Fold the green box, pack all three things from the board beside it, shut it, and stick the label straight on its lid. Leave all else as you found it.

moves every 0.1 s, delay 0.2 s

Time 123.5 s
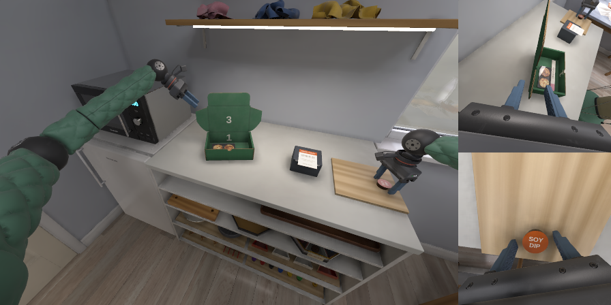C538 R660636363500600500499500600071e694557243 L462583447571571500499500400040e364577340 E500538

R499498499500500500497
hold
R499498499500500500497
hold
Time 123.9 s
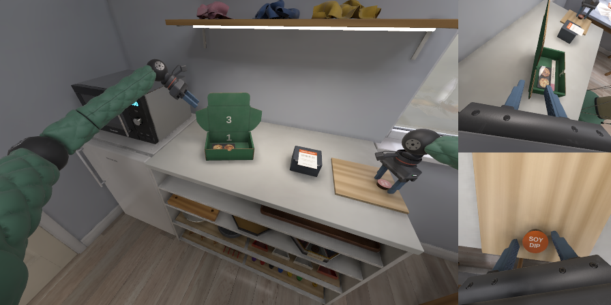C538 R660636363500600500499500600066e694557243 L462583447571571500499500400040e364577340 E500538

R499498499500500500497
hold
R499498499500500499497
hold
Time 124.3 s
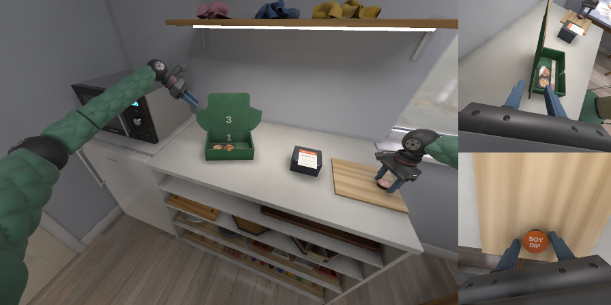C538 R660636363500600500499500600060e694557243 L462583447571571500499500400040e364577340 E500538

R499498499500500500497
hold
R499498499500500500497
hold
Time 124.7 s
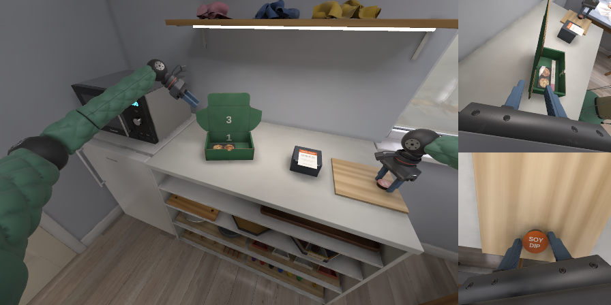C538 R660636363500600500499500600054e694557243 L462583447571571500499500400040e364577340 E500538

R499498499500500500497
hold
R500498499500500500497
hold
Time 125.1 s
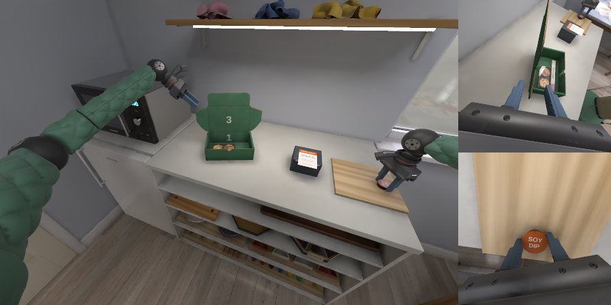C538 R660636363500600500499500600048e694557243 L462583447571571500499500400040e364577340 E500538

R499498499
R499498499501500500497
hold
hold
hold
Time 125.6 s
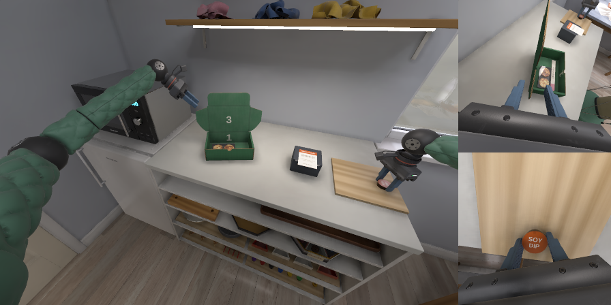C538 R660636363500600500499500600046e694557243 L462583447571571500499500400040e364577340 E500538

R498482499
R496466499
R488454499
R479454500
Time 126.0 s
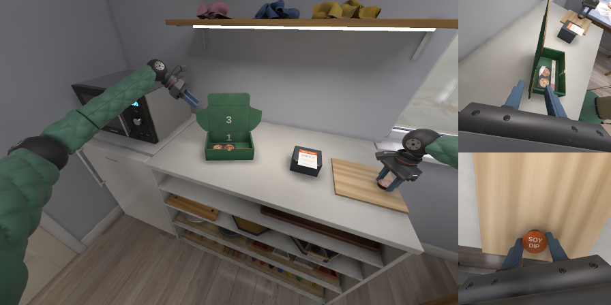C538 R660632363500600501499499600046e694557242 L462583447571571500499500400040e364577340 E500538

R468461507
R459472515e495493538 Le507501505
R454483522
R451487525
